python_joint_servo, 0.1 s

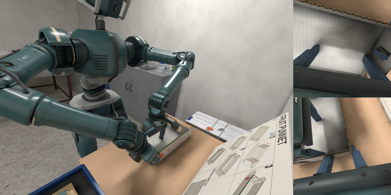R joints 85 38 -112 94 -65 35 -51, 472 -58 864, 4 61 -79, 100 -4 1, 43. L joints 91 13 -115 94 -91 65 79, 415 15 844, 0 0 -100, -3 -100 0, 110. Torso joints 409. Base. Camera 696 -373 1274, -61 68 -41, 72 69 9
right.servo_j([1.480, 0.662, -1.949, 1.633, -1.135, 0.616, -0.887])
right.gripper.move(0.043)
left.servo_j([1.582, 0.224, -2.012, 1.641, -1.586, 1.133, 1.383])
left.gripper.move(0.110)
torso.move(0.409)
base.move(0.000, 0.000, 0.000)

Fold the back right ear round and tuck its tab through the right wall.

right.servo_j([1.489, 0.671, -1.959, 1.645, -1.141, 0.605, -0.853])
right.gripper.move(0.034)
left.servo_j([1.556, 0.219, -2.028, 1.617, -1.607, 1.108, 1.387])
torso.move(0.408)
base.move(0.000, 0.000, 0.001)
